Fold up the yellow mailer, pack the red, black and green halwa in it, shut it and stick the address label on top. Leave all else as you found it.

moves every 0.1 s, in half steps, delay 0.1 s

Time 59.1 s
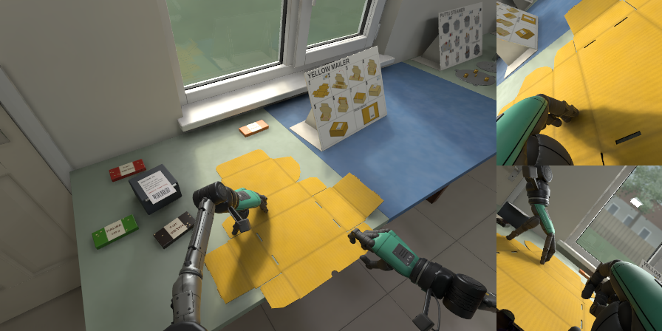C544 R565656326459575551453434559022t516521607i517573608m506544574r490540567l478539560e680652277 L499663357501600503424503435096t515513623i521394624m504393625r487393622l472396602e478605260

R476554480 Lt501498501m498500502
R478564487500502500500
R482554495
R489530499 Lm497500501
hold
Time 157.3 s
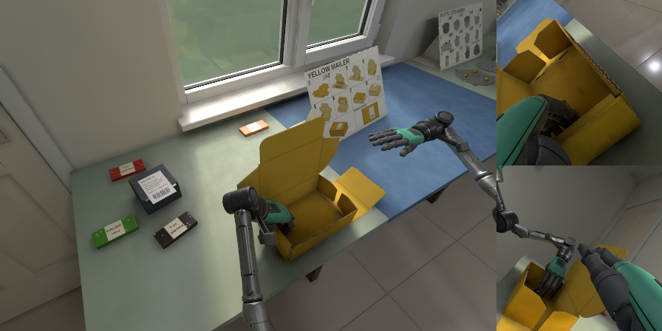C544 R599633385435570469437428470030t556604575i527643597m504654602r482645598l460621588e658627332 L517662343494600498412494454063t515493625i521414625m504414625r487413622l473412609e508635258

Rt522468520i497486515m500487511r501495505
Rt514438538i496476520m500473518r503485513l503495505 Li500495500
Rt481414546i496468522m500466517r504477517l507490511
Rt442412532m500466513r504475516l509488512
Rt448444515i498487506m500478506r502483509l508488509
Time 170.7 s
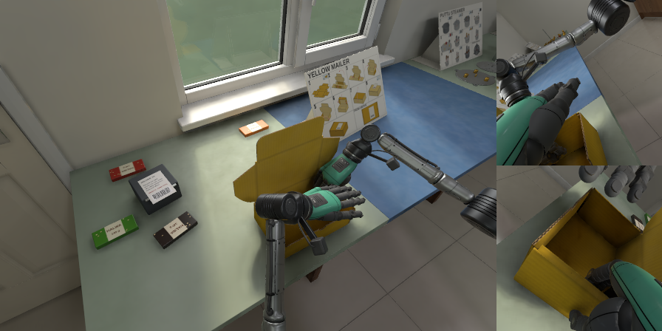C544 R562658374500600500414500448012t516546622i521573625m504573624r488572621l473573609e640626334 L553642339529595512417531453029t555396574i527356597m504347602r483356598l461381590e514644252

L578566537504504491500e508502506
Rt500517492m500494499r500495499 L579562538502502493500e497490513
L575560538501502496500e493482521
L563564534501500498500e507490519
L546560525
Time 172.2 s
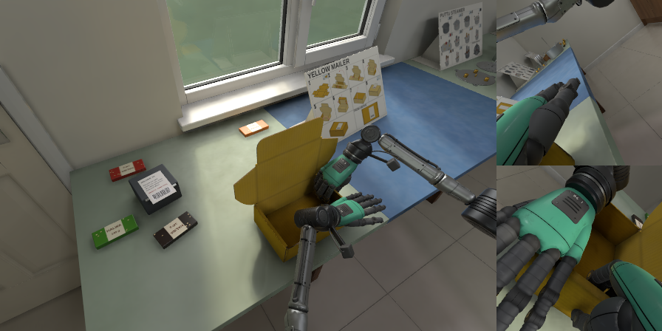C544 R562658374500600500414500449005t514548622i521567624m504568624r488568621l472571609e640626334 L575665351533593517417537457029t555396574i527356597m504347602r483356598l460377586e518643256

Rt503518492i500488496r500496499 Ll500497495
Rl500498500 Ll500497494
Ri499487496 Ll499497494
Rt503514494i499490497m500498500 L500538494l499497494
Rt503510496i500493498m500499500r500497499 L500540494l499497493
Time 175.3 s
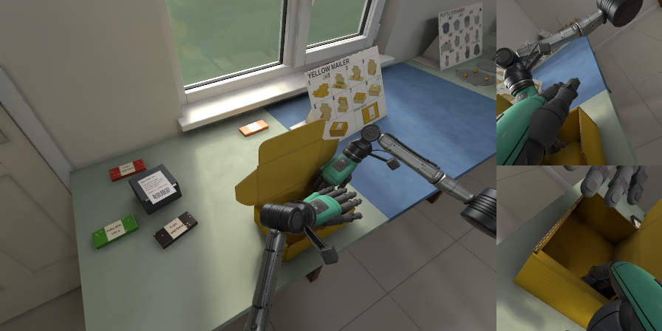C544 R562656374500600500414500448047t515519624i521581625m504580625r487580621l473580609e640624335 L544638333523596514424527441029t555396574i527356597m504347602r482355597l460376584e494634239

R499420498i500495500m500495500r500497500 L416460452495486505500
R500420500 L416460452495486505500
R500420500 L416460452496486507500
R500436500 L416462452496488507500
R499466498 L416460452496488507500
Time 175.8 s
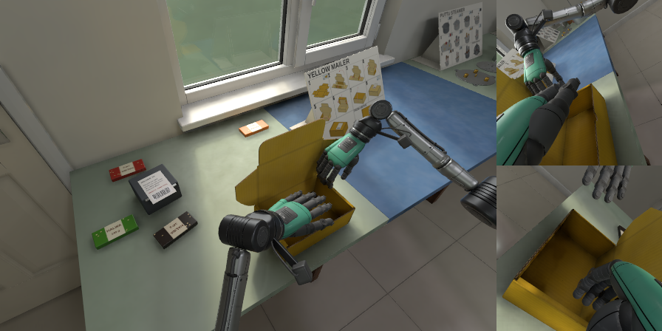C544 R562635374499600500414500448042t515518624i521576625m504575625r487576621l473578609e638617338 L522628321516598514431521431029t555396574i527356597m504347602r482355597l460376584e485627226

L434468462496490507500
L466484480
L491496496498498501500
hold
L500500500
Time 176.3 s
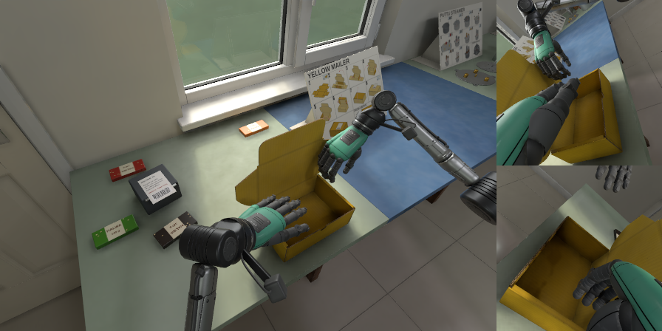C544 R562633374500600500414500448042t515518624i521576625m504575625r487576621l473578609e638617339 L511623314512598513435517426029t555396574i527356597m504347602r482355597l460376584e483623221

hold
hold
R501496498
hold
hold
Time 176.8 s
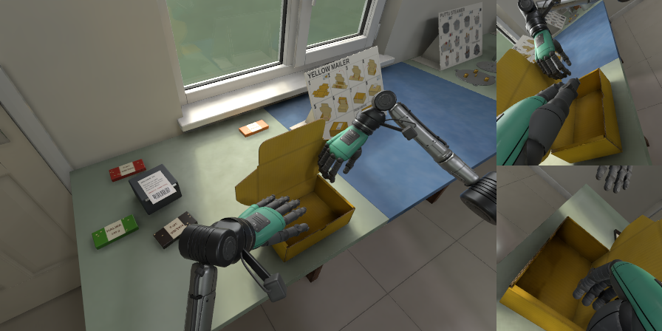C544 R562633374500600500414500448042t515518624i521576625m504575625r487576621l473578609e638617339 L511623314512598513435517426029t555396574i527356597m504347602r482355597l460376584e482623221

hold
Lt502501501i500501501
Lt516514508i498508508m500505504r500502501
Lt523542526i497517516m500518514r502507508l501501501
Lt507571542i495526521m500534520r503517515l504507508
Lt467590543i496525517m500531516r505532521l508512512
Lt444579527m500528509r504525515l509513512
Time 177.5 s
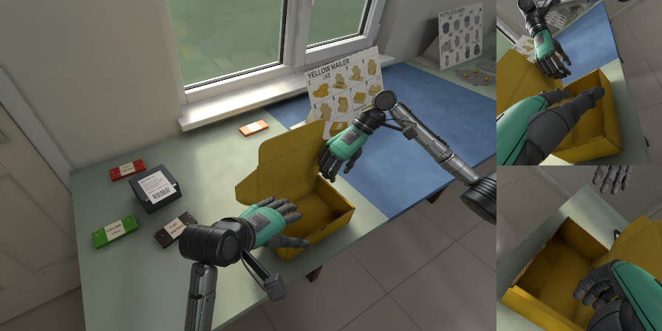C544 R562633374500600500414500448042t515518624i521576625m504575625r487576621l473578609e638617339 L511623314512598513435517426056t575445606i523376615m504371619r484366609l463382591e483623221

Lt449551508i499513506m500516504r502516508
Lt475525498m500510502r501509503l504506504
Lt490510497r500507502l502504503
Lt494503499
hold
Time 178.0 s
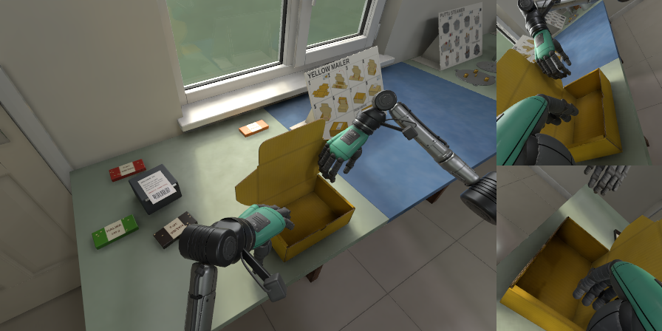C544 R562633374500600500414500448042t515518624i521576625m504575625r487576621l473578609e638617339 L511623314512598513435517426096t519512623i521394624m504393625r488392622l471395602e483623221

Lt497500500
hold
R503498495500504500500 L495492497502498499500
R517492479500514500500e536514496 L476470488506486498500
R531488462500526500500e561524489 L455446479510472497500
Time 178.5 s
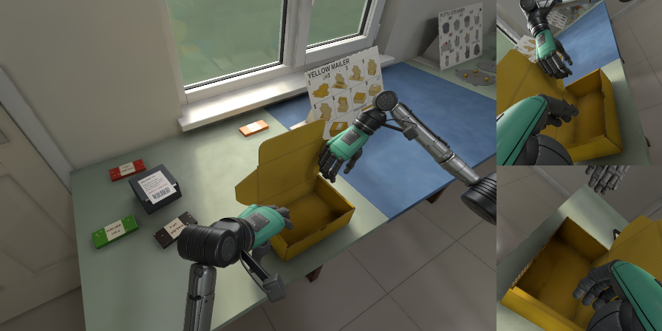C544 R563632372500600500412500452042t515518624i521576625m504575625r487576621l473578609e641618338 L509620314512598515438519424096t515512623i521394624m504394625r487393622l472396602e482622219

R539484452500534500500 L447432473513466496500
R538482450498534501500 L445430472513466496500
R537486453498534501500 L445434474513466496500
R535486455498534501500 L444434476513466496500
R537486454500534500500 L446434476514466498500
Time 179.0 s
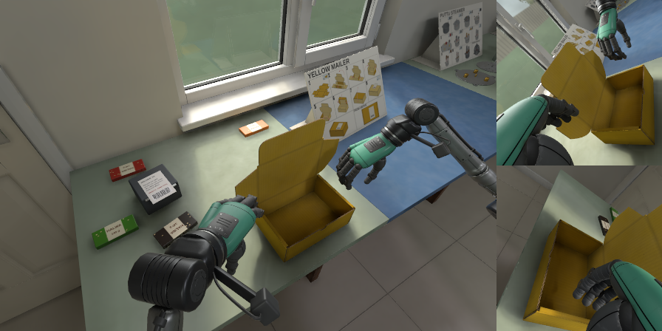C544 R573628360500600500402500481042t515518624i521576625m504575625r487576621l473578609e658624333 L494603307509595530465531412096t515512623i521394624m504394625r487393622l472396602e480616207

R537484453500532500500 L445434474514466498500
R537484453498532501500 L445434474513466496500
R537484453498534501500 L446432476512466497500
R537484454498534499500 L446432476512466497500
R534486457499530498500 L446432476513466496500
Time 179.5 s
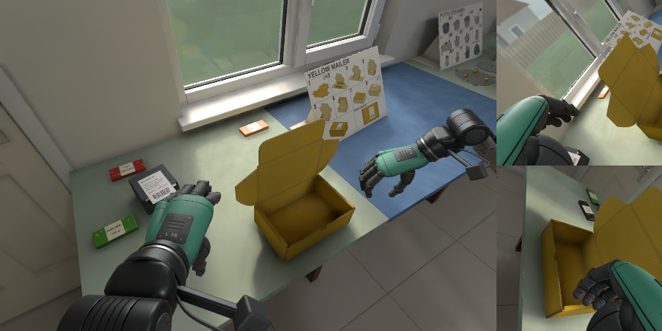C544 R583624348499600500401499512042t515518624i521576625m504575625r487576621l473578609e672625328 L479585301500590543494543410096t515512623i521394624m504394625r487393622l472396602e480612201

R520492474499518498500 L446434476513466496500
L450440478512470497500
R500500500 L470464488508482500500
L489488497
L500498500500498500500
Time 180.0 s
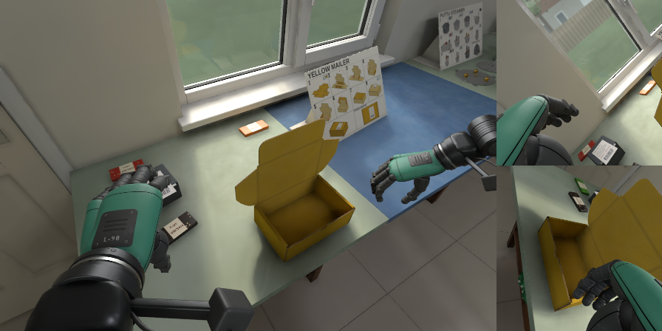C544 R585623344500600500402500520042t515518624i521576625m504575625r487576621l473578609e675624327 L469574297493587550513550414096t515512623i521394624m504394625r487393622l472396602e479609199

hold
hold
B500501499
B502505493
B505514482
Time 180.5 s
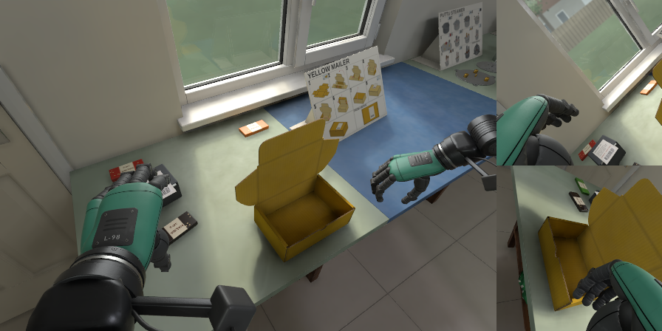C544 R586623344500600500402500520042t515518624i521576625m504575625r487576621l473578609e675624326 L469573298493587549513550414096t515512623i521394624m504394625r487393622l472396602e478608200

B508524469
R494500500500500500500 B512533457
B516540447
B519547438
B521553430
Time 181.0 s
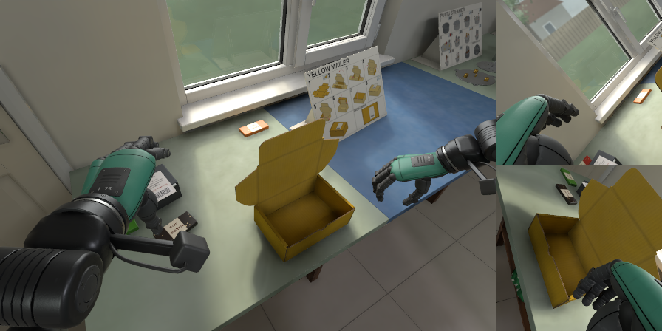C544 R586623344500600500407500536042t515518624i521576625m504575625r487576621l473578609e671624311 L463573317501587550499550413096t515512623i521394624m504394625r487393622l472396602e456608219

B523557424
B524559421
B524560420
B524559420
B523557423
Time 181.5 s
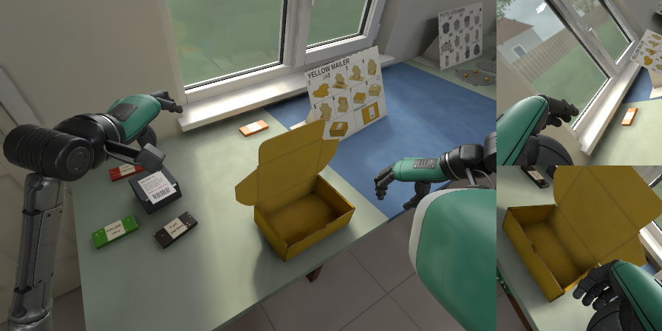C544 R586623343500600500420500561042t515518624i521576625m504575625r487576621l473578609e659624287 L460574351515587547474550417096t515512623i521394624m504394625r487393622l472396602e427608259

B522553429
B519548437
B516541446
B512533456
B509525468
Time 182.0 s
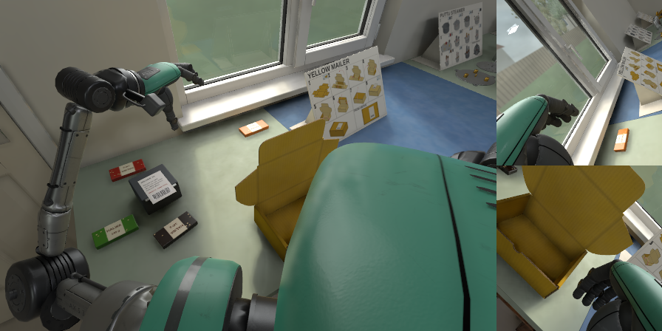C544 R586623342500600500435500576042t515518624i521576625m504575625r487576621l473578609e645624272 L465574378525587543457550425096t515512623i521394624m504394625r487393622l472396602e412608295

B505515480
hold
hold
hold
hold
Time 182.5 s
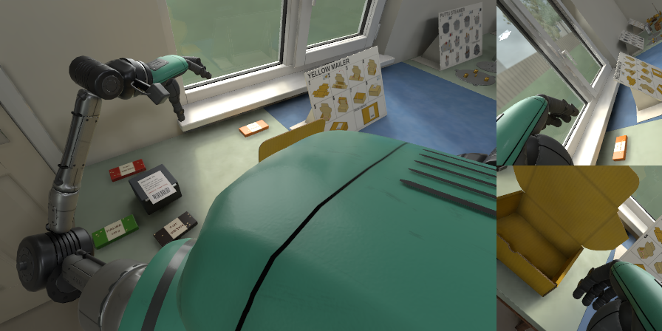C544 R587623342500600500438500579042t515518624i521576625m504575625r487576621l473578609e643624270 L467573382526587542454550426096t515512623i521394624m504394625r487393622l472396602e411608301

hold
L466528513494488500500t500497501i500508501m500504500r500504500l500503502
L437556526487474499500t500491502i500509502m500510500r500510500l500507504
L420572532484468500500t500488501i500508501m500512500r500512500l500509504
L418570535482466501500t500494500i500506500m500505500r500505500l500504502
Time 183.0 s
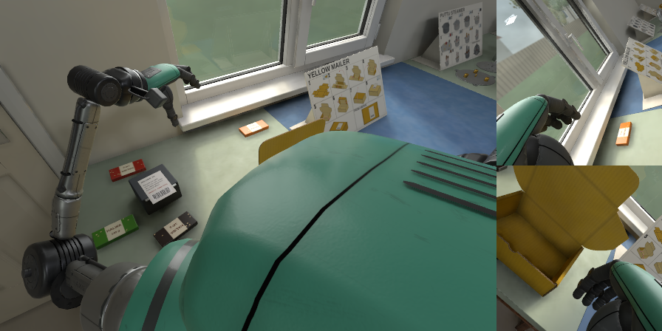C544 R586623342500600500438500579042t515518624i521576625m504575625r487576621l473578609e643624270 L456583386521590539466544417087t515504625i521402626m504402625r487402622l472402606e412614299

L416570535482466503500t500497500m500505500r500505500l500502501
L418570533484466502500i500501500m500501500l500501501
L418572533484468500500t500493501i500502501m500504500
L418572533484468500500t500499500i500501500m499500500
L418572535484466502500t500496500i500504500m500501500
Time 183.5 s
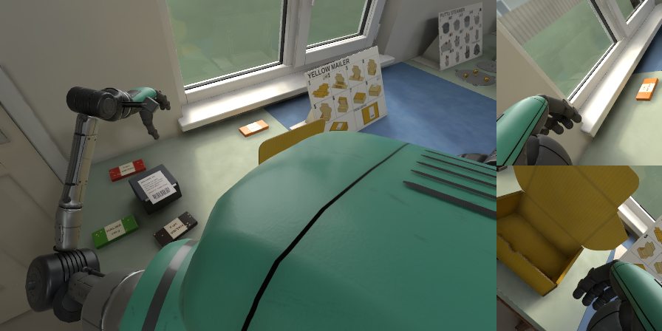C544 R586623342500600500438500579042t515518624i521576625m504575625r487576621l473578609e643624270 L435602394511595529492530405076t515498625i521407626m504407625r487407622l472405607e412618295

L418570535484466502500t500494500i500505500m500501500
L416570535484466502500t500501500i500499500m500501500
L416570533484466502500
L416570535484466502500
L416570535484468500500
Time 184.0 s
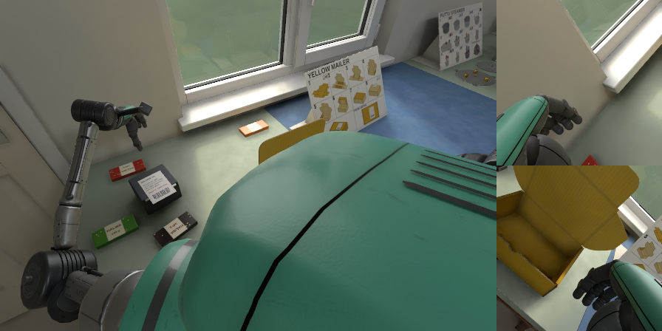C544 R586623342500600500438500579042t515518624i521576625m504575625r487576621l473578609e643624270 L413621403504599516520515403077t515499625i521407626m504407625r487407622l472405607e412615296

L414570534484468500500
L414570534484466502500
L414570534484466502500
L420566532486468502500
L450544522492480502500
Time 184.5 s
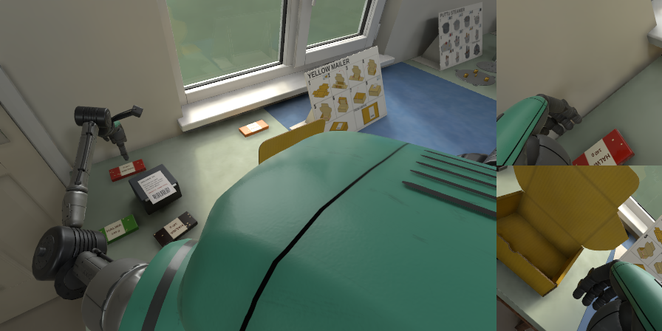C544 R586623342500600500438500579042t515518624i521576625m504575625r487576621l473578609e643624270 L391640411501600501547500412077t515500625i521407626m504407625r487407622l472405607e416612308

hold
hold
L499496498
hold
hold
